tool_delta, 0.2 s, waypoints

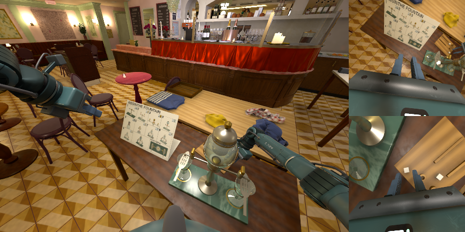R 316 609 408, -40 91 -8, -19 0 98, 30. L -257 214 313, 15 81 57, 97 0 -26, 22. Base. Head 0 36. Camera 1440, 0 59 81, 100 0 0

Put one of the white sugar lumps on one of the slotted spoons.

R501499504500500500500 L500500500 B500500500
